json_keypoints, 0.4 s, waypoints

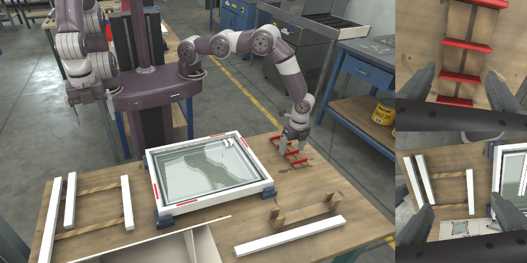R 333 -244 310, 0 0 -100, 0 100 0, 94. L 465 471 37, 1 0 -100, 9 100 0, 82. Base. Camera 1036 -189 741, -73 30 -61, 39 92 -1
{"right": {"points": [333.4, -244.1, 430.4, 333.2, -301.2, 310.4, 333.2, -187.2, 310.4]}, "left": {"points": [464.0, 471.0, 157.0, 469.6, 522.2, 37.2, 460.4, 420.6, 36.8]}, "base": [0.0, 0.0, 0.000]}

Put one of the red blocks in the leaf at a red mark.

{"right": {"points": [333.1, -244.3, 430.2, 332.9, -301.3, 310.2, 332.9, -187.3, 310.3]}, "left": {"points": [464.4, 470.9, 156.2, 468.3, 502.2, 36.4, 462.8, 440.5, 36.1]}}
